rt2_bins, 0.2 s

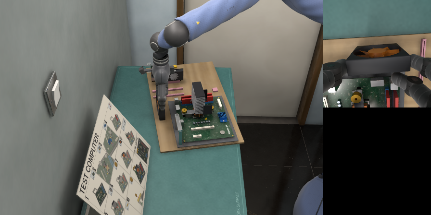R 964 1 901, 0 -1 -100, 10 -100 1, 75, tips 0 -53 176, 15 55 178, -15 33 177. Base. Camera 830 1218 1939, 8 -74 -67, -100 -9 -3

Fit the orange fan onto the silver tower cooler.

0 128 127 129 128 128 128 151 128 123 129 128 132 128 128 132 129 128 128 128
